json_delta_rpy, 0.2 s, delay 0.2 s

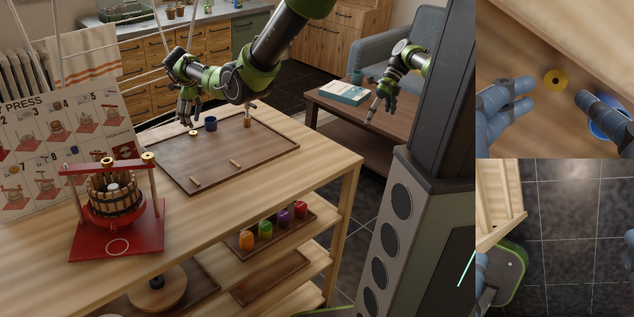R 595 -223 46, 5 2 -100, 52 -85 1, 126, tips 0 -75 146, 12 74 147, -12 74 147. L 626 457 69, -5 4 -100, 84 -53 -6, 38, tips 0 28 146, 12 -27 147, -12 -27 146. Base. Camera -570 470 718, 82 -12 -56, -15 -99 0

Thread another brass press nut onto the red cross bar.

{"left": {"position": {"x": -1.4, "y": -0.2, "z": -8.5}, "grip": 0.32, "thumb": {"thumb_x": 0.0, "thumb_y": 2.1, "thumb_z": 0.0}, "index": {"index_x": 0.0, "index_y": -2.0, "index_z": 0.0}, "middle": {"middle_x": 0.0, "middle_y": -2.1, "middle_z": 0.9}}}
